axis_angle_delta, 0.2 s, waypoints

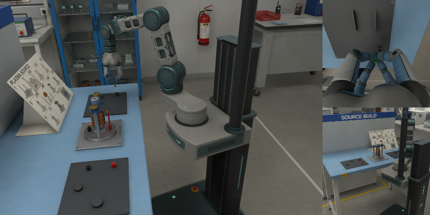R 304 -437 993, 0 0 -100, -88 -48 0, 15, tips 0 -17 157, 17 0 157, 0 17 157, -17 0 156. Base. Camera 601 934 1552, -34 -81 -47, -92 40 -3

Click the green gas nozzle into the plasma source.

position: 1.8 3.7 3.5; rotation: 0.73 0.67 -0.14 0.3; gripper: 0.0; thumb: 0.0 1.5 -0.8; index: -2.2 0.0 -1.3; middle: 0.0 -2.3 -1.4; ring: 2.2 0.0 -1.3
base: 0.0 0.0 0.0
